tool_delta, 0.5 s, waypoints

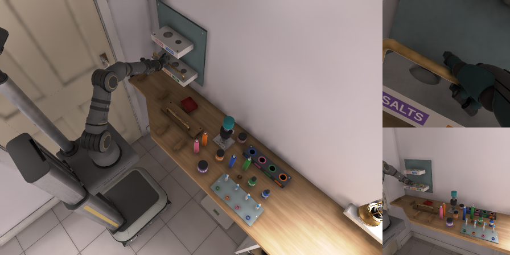R -155 1033 1074, -1 90 44, 76 -28 59, 0, tips 54 80 66, 19 39 47, 4 38 45. Base. Camera 1223, 1 86 52, 100 -1 0

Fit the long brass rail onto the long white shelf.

R497499505500500500501t500500501i500500503m500500503 B500500500
